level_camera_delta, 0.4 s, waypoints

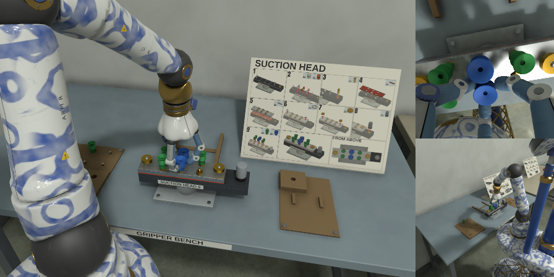R -61 528 621, 1 100 1, 65 0 -76, 28, tips 0 -22 146, 20 11 146, -18 11 146. Base. Camera 1494, 1 59 81, 100 -1 0

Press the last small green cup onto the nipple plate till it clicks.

R490476505500496500503t500499500i501500500m497501500
